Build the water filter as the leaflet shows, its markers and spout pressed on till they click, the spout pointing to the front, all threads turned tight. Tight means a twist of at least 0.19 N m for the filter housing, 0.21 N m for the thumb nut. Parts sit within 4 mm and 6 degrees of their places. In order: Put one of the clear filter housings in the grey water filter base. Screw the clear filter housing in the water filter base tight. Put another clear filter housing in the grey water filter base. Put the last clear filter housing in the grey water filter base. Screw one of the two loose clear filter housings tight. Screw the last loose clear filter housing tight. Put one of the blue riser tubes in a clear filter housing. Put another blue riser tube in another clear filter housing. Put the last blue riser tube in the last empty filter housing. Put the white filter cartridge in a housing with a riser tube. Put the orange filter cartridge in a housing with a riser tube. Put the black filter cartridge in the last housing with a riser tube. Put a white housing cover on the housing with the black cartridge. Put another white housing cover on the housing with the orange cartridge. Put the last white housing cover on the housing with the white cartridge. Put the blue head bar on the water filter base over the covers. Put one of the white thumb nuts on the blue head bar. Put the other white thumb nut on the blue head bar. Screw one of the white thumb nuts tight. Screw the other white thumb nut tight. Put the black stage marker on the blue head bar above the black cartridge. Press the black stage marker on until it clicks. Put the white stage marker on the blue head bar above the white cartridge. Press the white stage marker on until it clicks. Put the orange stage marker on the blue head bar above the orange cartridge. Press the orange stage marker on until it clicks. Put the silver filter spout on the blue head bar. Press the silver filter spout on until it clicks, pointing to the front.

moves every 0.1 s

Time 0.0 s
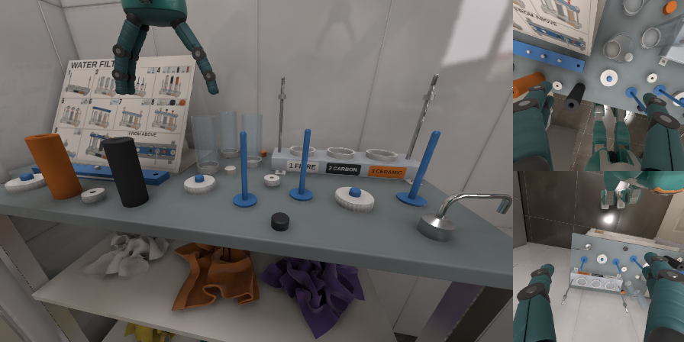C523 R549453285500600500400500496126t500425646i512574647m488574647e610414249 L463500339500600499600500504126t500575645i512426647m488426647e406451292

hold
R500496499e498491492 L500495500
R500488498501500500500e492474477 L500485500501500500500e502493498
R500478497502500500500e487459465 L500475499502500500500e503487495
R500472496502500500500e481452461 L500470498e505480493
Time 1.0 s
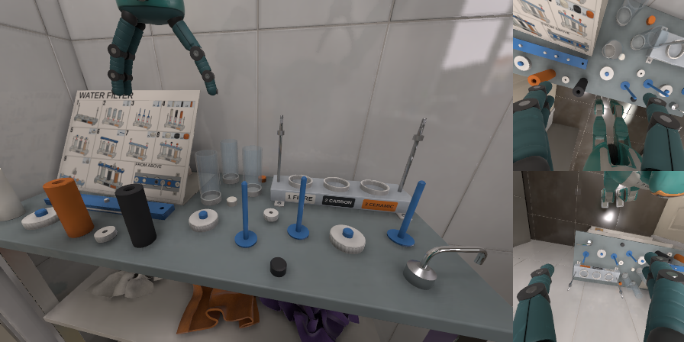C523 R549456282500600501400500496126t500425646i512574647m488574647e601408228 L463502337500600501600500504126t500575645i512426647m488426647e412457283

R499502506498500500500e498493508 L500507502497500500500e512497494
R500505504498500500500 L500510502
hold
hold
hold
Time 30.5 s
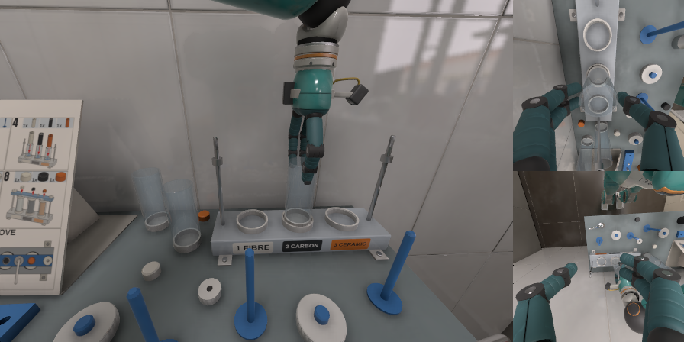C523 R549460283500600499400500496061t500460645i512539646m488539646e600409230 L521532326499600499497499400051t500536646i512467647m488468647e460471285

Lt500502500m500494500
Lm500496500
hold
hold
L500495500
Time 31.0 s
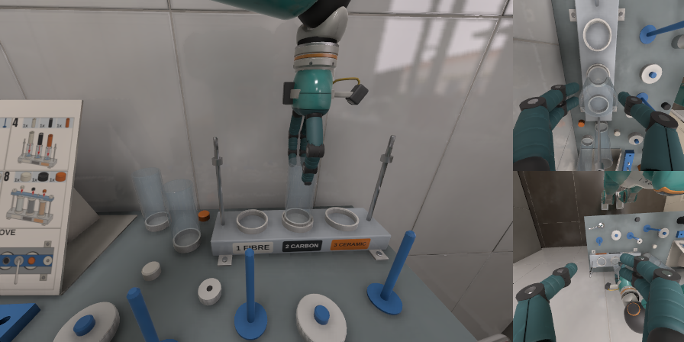C523 R549460283500600499400500496061t500460645i512539646m488539646e600409230 L521532326499600498497498400055t500537646i512465647m488464647e460471285

L500485500
L497479498501494500500
L491479494500484500500
L486482489500473500500t500503500i500496500m500497500
L481486486500465499500
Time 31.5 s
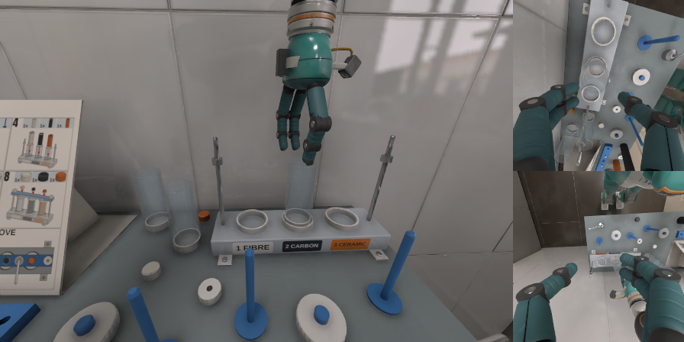C523 R549460283500600499400500496061t500460645i512539646m488539646e600409230 L517522323500600499526499403058t500538646i512463647m488463647e454465286

L479490484500460499500
L478492483499458500500
L478493483499457500500
L477494484499457500500
L476495485499457500500
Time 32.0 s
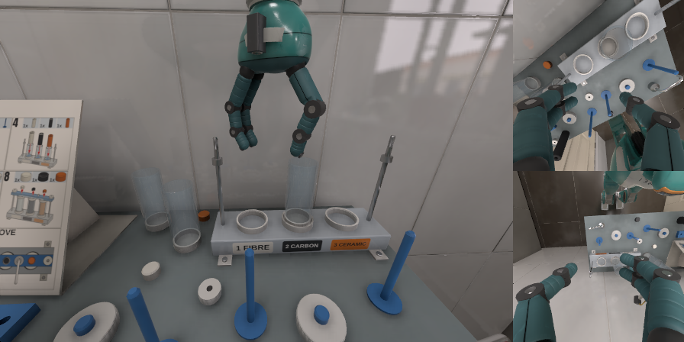C523 R549460283500600499400500496061t500460645i512539646m488539646e600409230 L504518314501600499587499450061t500540646i512461647m488461647e436462286

L475496486500457500500
L473497488500458500500
L470498490499457500500
L468499493499458500500
L466500496499458500500
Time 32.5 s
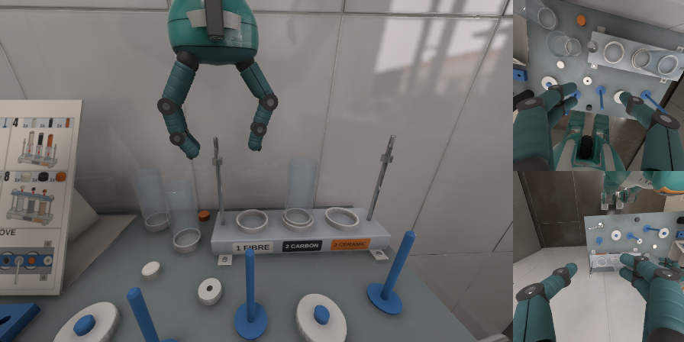C523 R549460283500600499400500496061t500460645i512539646m488539646e600409230 L488517309501600500596499527061t500540646i512461647m488461647e419459283

L462501499499457500500
L459502502499457500500
L458504506499458500500
L460506510499458500500
L463508513499458501500
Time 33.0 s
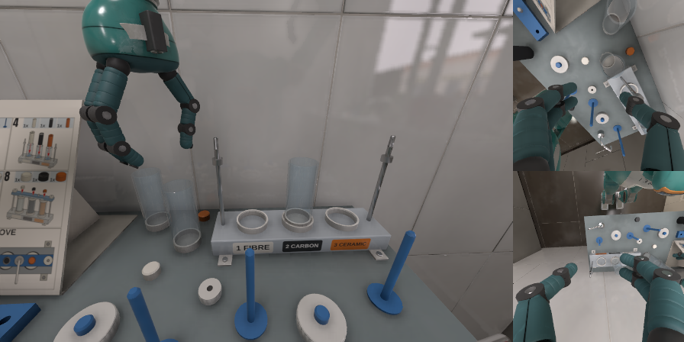C523 R549460283500600499400500496061t500460645i512539646m488539646e600409230 L467519312502600499547500588061t500540646i512461647m488461647e402459275

L467509516500458501500
L472511519500458501500
L475513523500458500500
L478514526500458500500
L481515528499458500500
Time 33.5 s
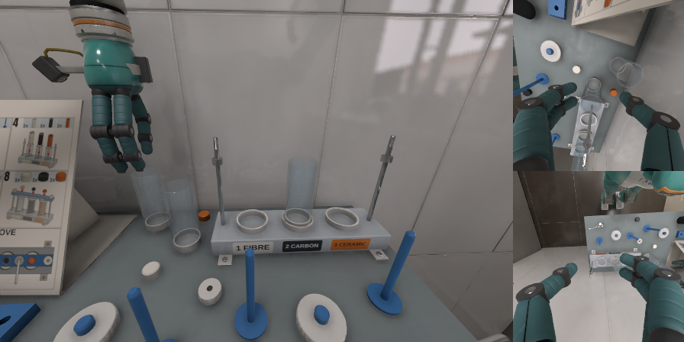C523 R549460283500600499400500496061t500460645i512539646m488539646e600409230 L452526324501600499471501596061t500540646i512461647m488461647e397462273

L484516529499458500500e509505507
L486516528500460501500
L488513524501466501500
L491509517501476500500
L494505510500486500500
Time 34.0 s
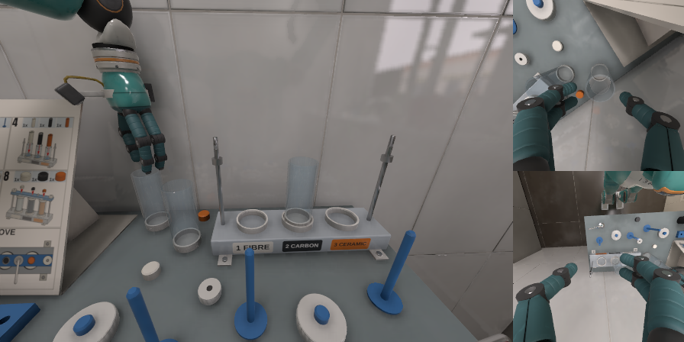C523 R549460283500600499400500496061t500460645i512539646m488539646e600409230 L446533336501600499421501562061t500540646i512461647m488461647e402465276

L498503504500494500500
hold
hold
hold
L500508498
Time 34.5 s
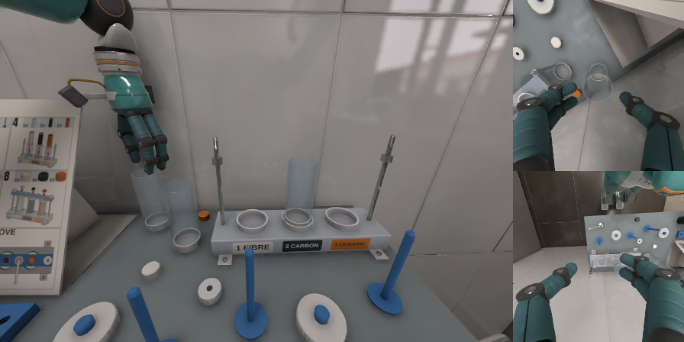C523 R549460283500600499400500496061t500460645i512539646m488539646e600409230 L446533337501600500420501559061t500540646i512461647m488461647e402466276

L500516497
L499520498500500501500
L500518500
L500511500
L500504499
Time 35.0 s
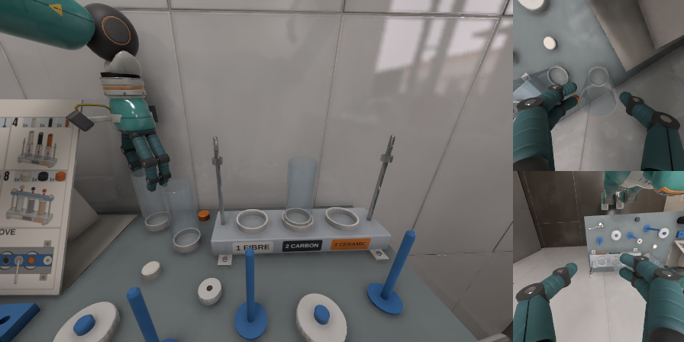C523 R549460283500600499400500496061t500460645i512539646m488539646e600409230 L445542336500600499420500559061t500540646i512461647m488461647e402470277

hold
L500500500t500496500i500504500m500504500
Lt500493500i500507500m500507500
Lt500495499i500504499m500504499
Lt500497500i500503500m500503500
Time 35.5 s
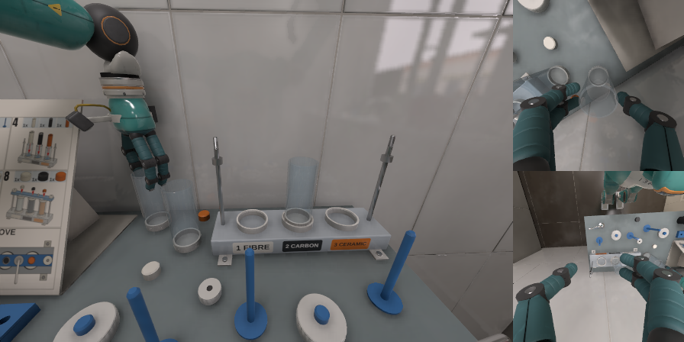C523 R549460283500600499400500496061t500460645i512539646m488539646e600409230 L445542336500600499420500559051t500534645i512466647m488466646e402470276

Lt500495500i500505500m500505500
hold
Lt500495500i500505500m500505500
Lt500496499i500503499m500503499
Lt500489497i500507498m500508498
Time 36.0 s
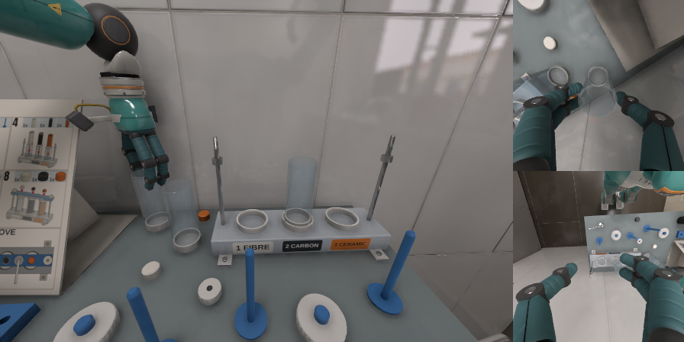C523 R549460283500600499400500496061t500460645i512539646m488539646e600409230 L445542336500600499420500559046t500532646i512469647m488469647e402469276

Lt500483495i500511497m500512497
hold
Lt500483495i500513497m500514497
hold
hold
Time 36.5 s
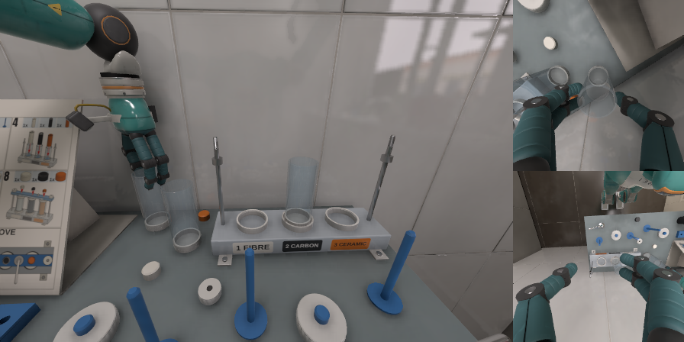C523 R549460283500600499400500496061t500460645i512539646m488539646e600409230 L445542336500600499420500559043t500530645i512470646m488469646e402469276

L500490500
L501477500
L505461499
L510451497
L515445496
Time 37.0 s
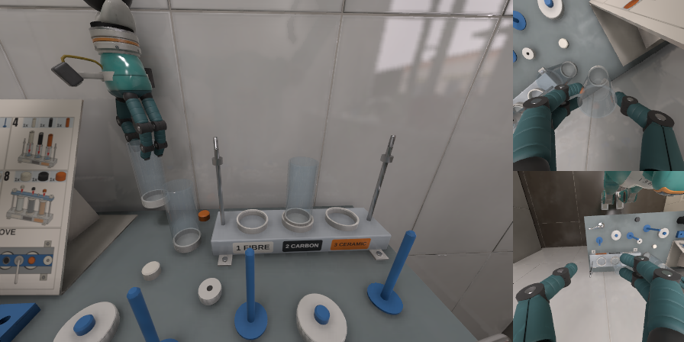C523 R549460283500600499400500496061t500460645i512539646m488539646e600409230 L448523335500600500420500559043t500530645i512470646m488469646e402462276

L518444495
L521444495
L523445495
L525446494500499500500
L530449494
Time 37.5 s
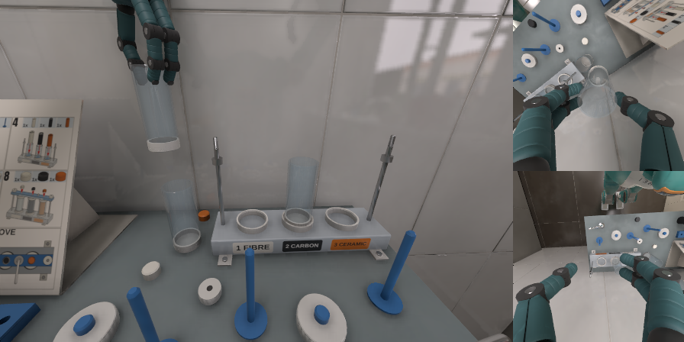C523 R549460283500600499400500496061t500460645i512539646m488539646e600409230 L461493332500600500419500559043t500530645i512470646m488469646e410448277

L536458493499499500500
L542468491
L550480490500499500500
L554492490
L550505491500499500500
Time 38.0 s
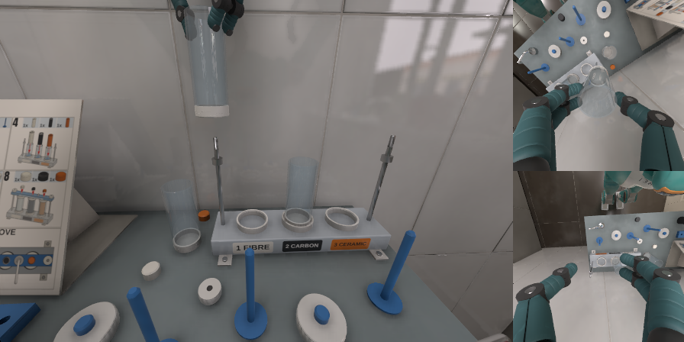C523 R549460283500600499400500496061t500460645i512539646m488539646e600409231 L486482328500600499418500558043t500530645i512470646m488469646e429440280

L542516492
L531533495
L521547497
L511555499
L504558500
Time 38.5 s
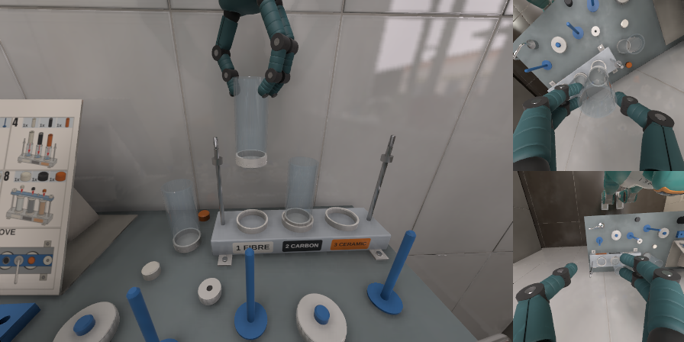C523 R549460283500600499400500496061t500460645i512539646m488539646e600409230 L499504325500600499418500557043t500530645i512470646m488469646e437448284

L501558501
L500553501
L500541500
L499528500
L500513500
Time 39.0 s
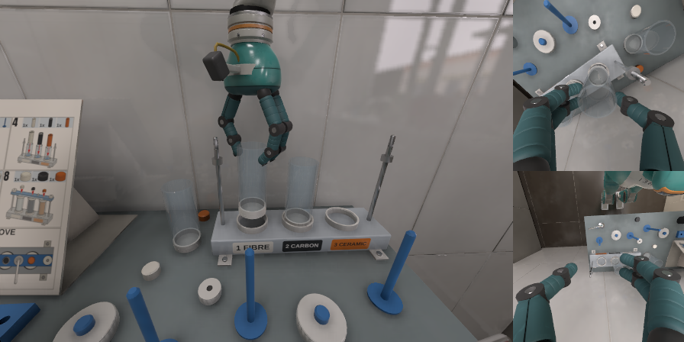C523 R549460283500600499400500496061t500460645i512539646m488539646e600409230 L498526325500600499418500557043t500530645i512470646m488469646e435461286

hold
L500500500
hold
hold
L499502501
